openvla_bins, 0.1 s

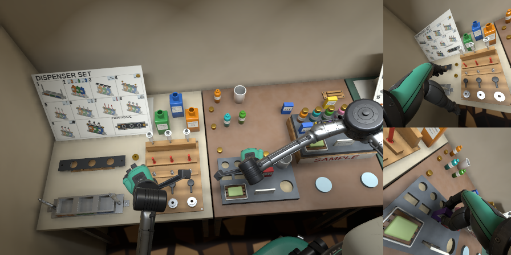R 218 150 1033, 33 54 77, -4 -81 58, 13, tips 15 33 124, 23 61 126, 6 61 125, -10 43 56, -22 42 51. L -127 176 849, 5 50 87, 53 72 -44, 96, tips 15 12 123, 21 -106 124, 4 -106 125, -13 -107 122, -28 -104 102. Base. Camera 1056, -6 -50 -87

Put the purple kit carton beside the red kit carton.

129 130 128 132 125 129 0 128 128 128 128 128 128 128 128 128 128 128 128 128 128 128 128 128 128 128 128 128 255 128 128 128 128 128 128 128 128 128 128 128 128 128 128 128 128 128 128
